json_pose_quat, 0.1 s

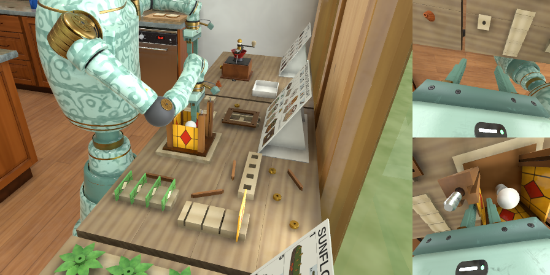R 366 17 898, 0 -1 -100, -16 -99 1, 24. L 305 401 1041, 2 1 -100, -24 -97 -1, 64. Base. Camera 502 -1088 1468, -7 86 -51, 99 10 3
{"right": {"position": [0.366, 0.017, 0.898], "rotation": [0.003, 0.997, -0.081, 0.001], "gripper": 0.024}, "left": {"position": [0.305, 0.401, 1.041], "rotation": [0.006, -0.992, 0.123, -0.007], "gripper": 0.064}, "base": [0.000, 0.000, 0.000]}

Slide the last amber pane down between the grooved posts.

{"right": {"position": [0.366, 0.017, 0.918], "rotation": [0.003, 0.997, -0.081, 0.000]}}
